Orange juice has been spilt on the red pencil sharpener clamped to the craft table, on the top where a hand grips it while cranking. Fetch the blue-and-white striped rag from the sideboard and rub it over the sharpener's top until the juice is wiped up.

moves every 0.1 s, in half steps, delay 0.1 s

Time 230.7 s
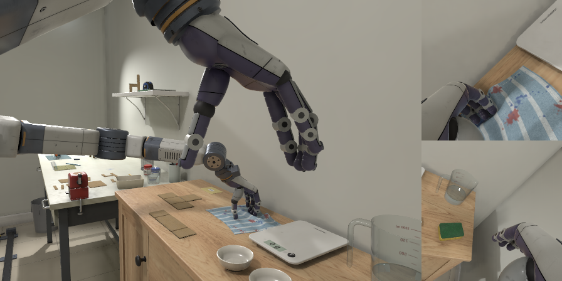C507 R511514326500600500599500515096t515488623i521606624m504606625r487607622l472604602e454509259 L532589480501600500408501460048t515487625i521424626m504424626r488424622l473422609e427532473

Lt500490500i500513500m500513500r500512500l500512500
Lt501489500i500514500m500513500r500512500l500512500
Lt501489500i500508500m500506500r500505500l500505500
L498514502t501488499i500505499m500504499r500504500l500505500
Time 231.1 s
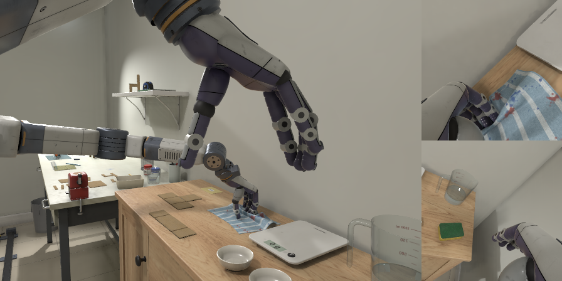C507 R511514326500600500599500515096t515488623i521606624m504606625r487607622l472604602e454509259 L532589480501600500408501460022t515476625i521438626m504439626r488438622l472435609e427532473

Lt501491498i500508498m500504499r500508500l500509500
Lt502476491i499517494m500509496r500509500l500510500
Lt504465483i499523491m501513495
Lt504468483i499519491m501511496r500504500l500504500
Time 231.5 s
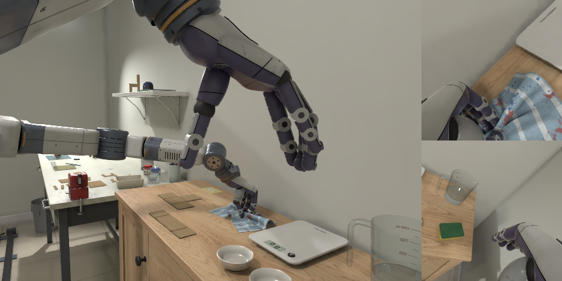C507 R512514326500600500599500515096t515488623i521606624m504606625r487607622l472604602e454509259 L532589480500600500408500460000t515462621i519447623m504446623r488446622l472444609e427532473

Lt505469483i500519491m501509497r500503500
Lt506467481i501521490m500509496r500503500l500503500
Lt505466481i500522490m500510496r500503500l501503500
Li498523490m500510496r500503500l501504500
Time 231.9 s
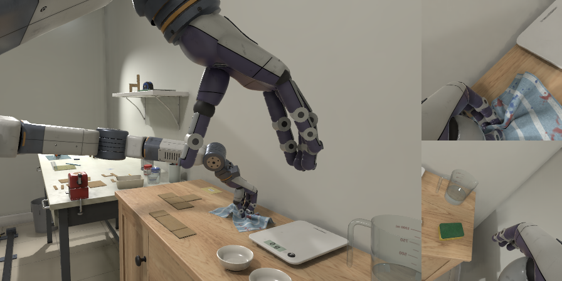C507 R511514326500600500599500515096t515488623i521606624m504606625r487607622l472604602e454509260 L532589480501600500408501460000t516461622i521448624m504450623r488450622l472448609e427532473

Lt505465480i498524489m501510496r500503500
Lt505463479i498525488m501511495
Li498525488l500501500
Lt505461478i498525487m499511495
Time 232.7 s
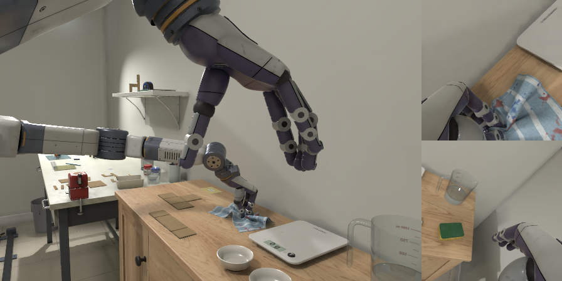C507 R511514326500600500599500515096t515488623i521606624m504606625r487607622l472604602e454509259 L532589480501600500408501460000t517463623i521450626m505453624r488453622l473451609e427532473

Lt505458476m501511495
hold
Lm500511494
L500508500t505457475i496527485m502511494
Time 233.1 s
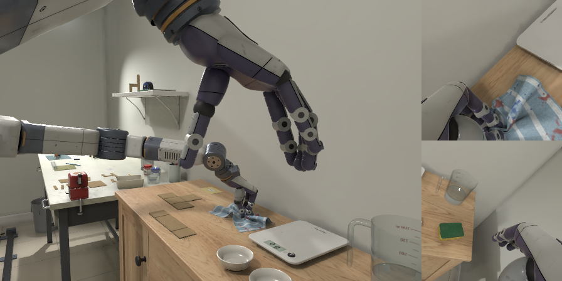C507 R511514326500600500599500515096t515488623i521606624m504606625r487607622l472604602e454509259 L532589480501600500408501460000t517463624i521450626m504455624r488453622l473451609e427532473

L496492501
L493468505
L491434506m502510494
L487408506t505457474
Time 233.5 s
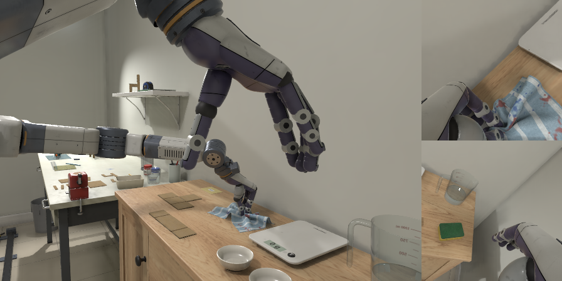C507 R512515326500600500599500515096t515488623i521606624m504606625r487607622l472604602e454509259 L531583481500600500408500460000t517462624i522449626m503455624r488453622l473451609e425530475

L478398508500498500500
L471400513
L457410522500494500500e463458536
L442420530498490500500e449464543
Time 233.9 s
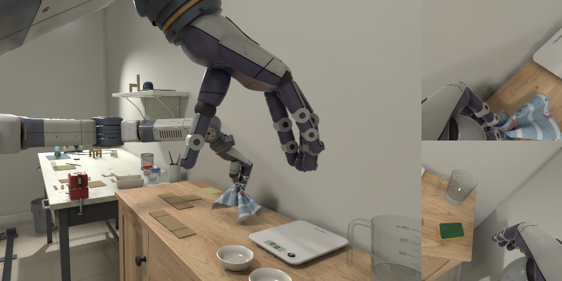C507 R512514326500600500599500515096t515488623i521606624m504606625r487607622l472604602e454508259 L524562484500600501409501458000t517462624i522449626m504455624r488453622l473451609e420522481

L424436537498486500500e434470549
L411454542500486502500
L402474547500484502500
L399484550500482502500
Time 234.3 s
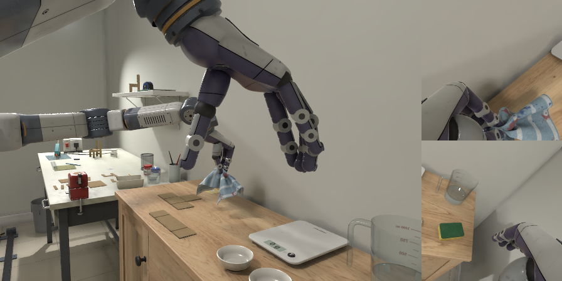C507 R512514326500600500599500515096t515488623i521606624m504606625r487607622l472604602e454509260 L506553492501600500415501448000t517462624i522449626m504455624r488453622l473451609e405518491

L397492550500480502500
L397492550500480502500
L397494548500480500500m501511493
L397494550500480500500
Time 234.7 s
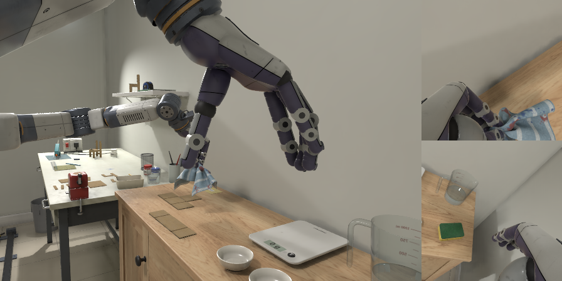C507 R512514326500600500599500515096t515488623i521606624m504606625r487607622l472604602e454509260 L488552501501600501422501438000t517462624i522449626m504455624r488453622l473451609e386518498

L399494550498480502500
L399492550498482502500
L397494548500482502500
L397494548500482500500
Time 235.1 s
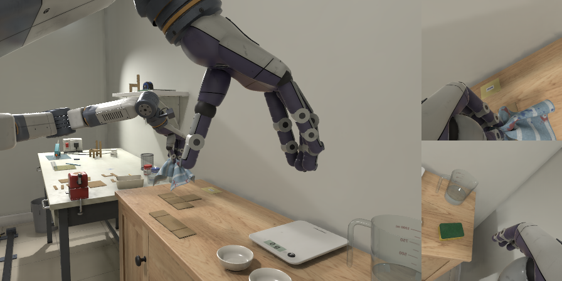C507 R512514326500600500599500515096t515488623i521606624m504606625r487607622l472604602e454509260 L467550511500600500430500428000t517462624i522449626m504455624r488453622l473451609e368519501

L397492550500480500500
L397492550500480502500
L397492550500480502500
L397494550500480502500
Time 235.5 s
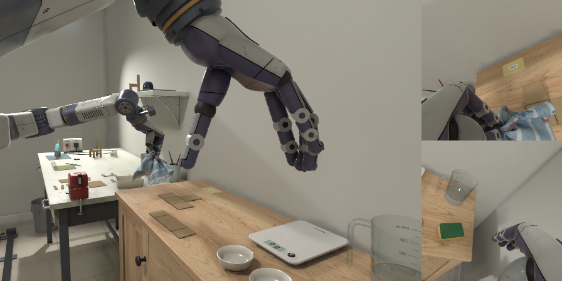C507 R512514326500600500599500515096t515488623i521606624m504606625r487607622l472604602e454509260 L443548522500600500442500418000t517462624i522449626m504455625r488453622l473451609e350519499

Re500498500 L397494550500480500500e420508481
L399492548500482500500
L399492548500482500500
L397494548500480502500
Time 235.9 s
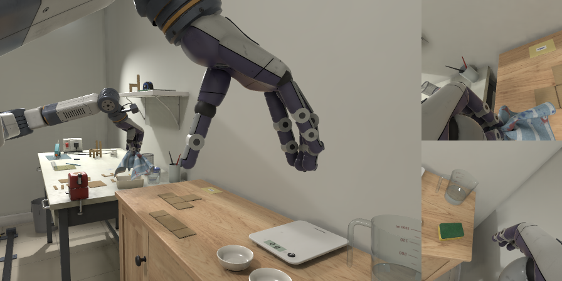C507 R512514326500600500599500515096t515488623i521606624m504606625r487607622l472604602e454509259 L425547531501600500452500412000t517462624i522449626m504455625r488453622l473451609e334520494

L402494547500480502500
L410494544500482500500e446510472
L431494534500488500500e459512478
L451496523500492500500
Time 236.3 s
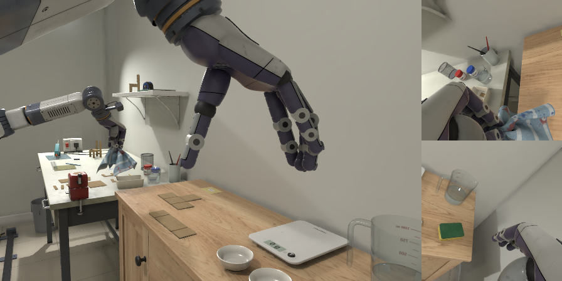C507 R512514326500600500599500515096t515488623i521606624m504606625r487607622l472604602e454508259 L407546539501600500463500407000t517462624i522449626m504454625r488453622l473451609e323522489

L475498512
hold
L500500500500498502500
hold
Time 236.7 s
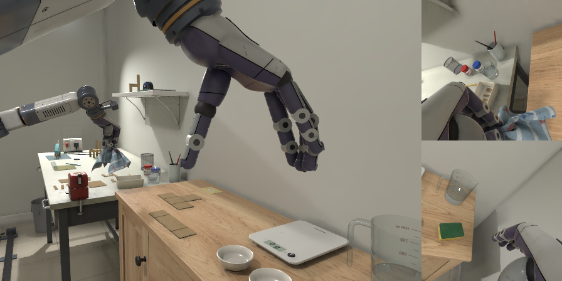C507 R512514326500600500599500515096t515488623i521606624m504606625r487607622l472604602e454508259 L404546541500600500465500406000t517462624i522449626m504454625r488453622l473451609e321522488

hold
hold
hold
hold
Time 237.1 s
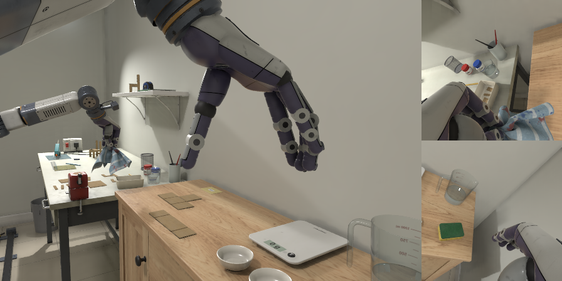C507 R512514326500600500599500515096t515488623i521606624m504606625r487607622l472604602e454508259 L404546541500600500465500406000t517462624i522449626m504454625r488453622l473451609e321522488

hold
hold
hold
hold
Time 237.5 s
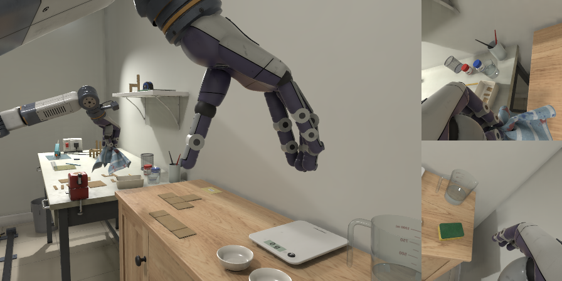C507 R512514326500600500599500515096t515488623i521606624m504606625r487607622l472604602e454508259 L404546541500600500465500406000t517462624i522449626m504454625r488453622l473451609e321522488

hold
hold
hold
hold
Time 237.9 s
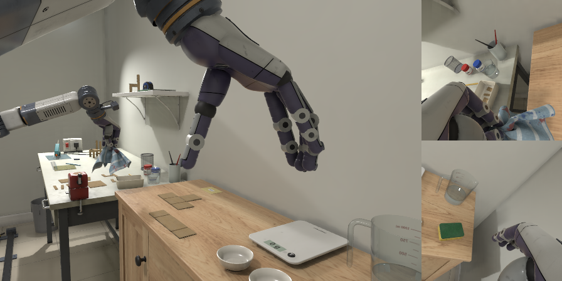C507 R512514326500600500599500515096t515488623i521606624m504606625r487607622l472604602e454508259 L404546541500600500465500406000t517462624i522449626m504454625r488453622l473451609e321522488

hold
hold
hold
L484502509500492500500
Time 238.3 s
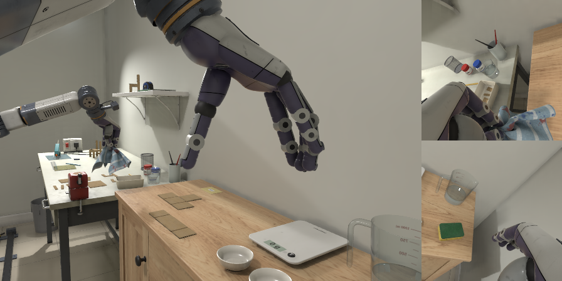C507 R512514326500600500599500515096t515488623i521606624m504606625r487607622l472604602e454508259 L404546541500600500465500406000t517462624i522449626m504454625r488453622l473451609e321522488

L466502518500484500500
L443502530500474498500
L428502537500468500500
L419504542500462500500
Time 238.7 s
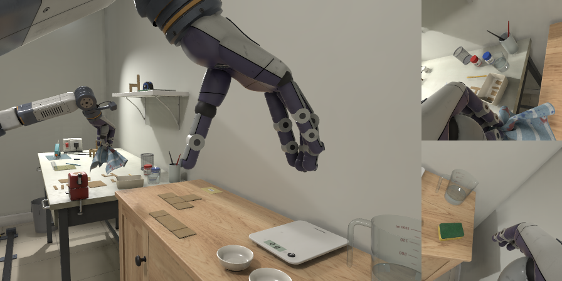C507 R512514326500600500599500515096t515488623i521606624m504606625r487607622l472604602e454508259 L394546546500600500480500402000t517462624i522449626m504454625r488453622l473451609e318522486

L417504543500460500500e480502486
L417504543502460500500e482506486
L415504543502460500500
L417508543500462500500
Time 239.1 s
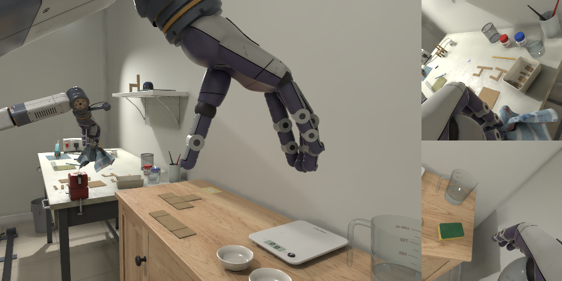C507 R512514326500600500599500515096t515488623i521606624m504606625r487607622l472604602e454508259 L377547555500600500508500400000t517462624i522449626m504454625r488453622l473451609e314522483

L417516543500462502500
L423536541500464502500
L432558536500468500500
L450578525502476500500
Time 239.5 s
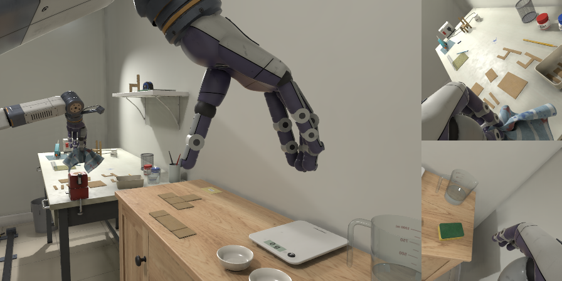C507 R512514326500600500599500515096t515488623i521606624m504606625r487607622l472604602e454508259 L362554563500600500532500405000t517462624i522449626m504454625r488453622l473451609e311522481

L471588515502486500500
L489584504e495520495
L498570502500498500500
L500554500
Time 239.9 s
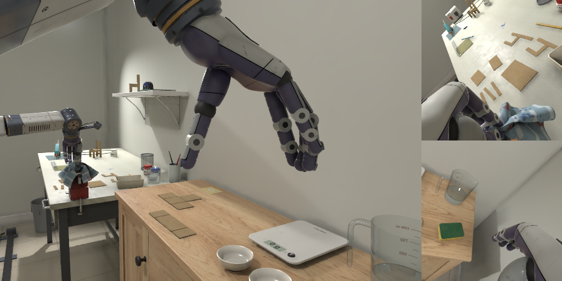C507 R512515326500600500599500515096t515488623i521606624m504606625r487607622l472604602e454509259 L358570565500600500538500408000t517462624i522449626m504454625r488453622l473451609e310525480

L500540500
L500522498
L498518498
L498512502
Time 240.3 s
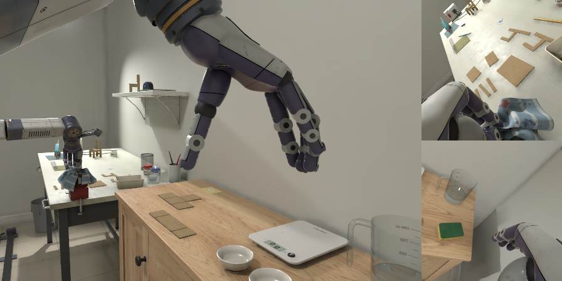C507 R512515326500600500599500515096t515488623i521606624m504606625r487607622l472604602e454509259 L358574564500600501539501408000t517462624i522449626m504454625r488453622l473451609e310526480

hold
hold
hold
hold
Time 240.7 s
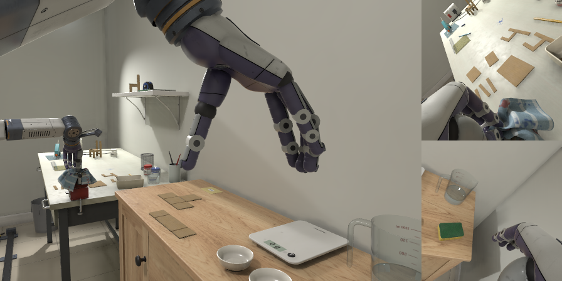C507 R512515326500600500599500515096t515488623i521606624m504606625r487607622l472604602e454509259 L358574564500600501539501408000t517462624i522449626m504454625r488453622l473451609e310526480

hold
hold
hold
L492512509
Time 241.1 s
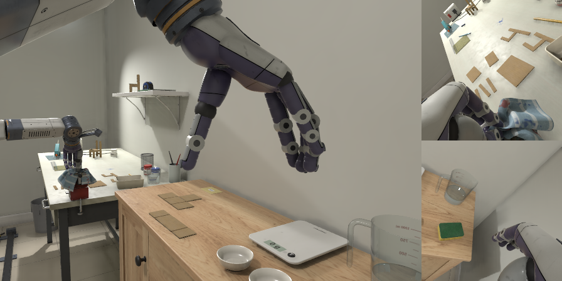C507 R512515326500600500599500515096t515488623i521606624m504606625r487607622l472604602e454509259 L358574564500600501539501408000t517462624i522449626m504454625r488453622l473451609e310526480

L487514514
L479514504
L478514488
L492514476
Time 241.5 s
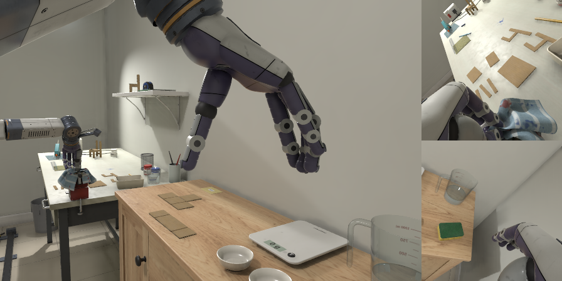C507 R512515326500600500599500515096t515488623i521606624m504606625r487607622l472604602e454509259 L356574565500600501538501408000t517461624i522449626m504454625r488453622l473451609e309526479

L513514474
L529512489
L535512509t505458475
L523512529
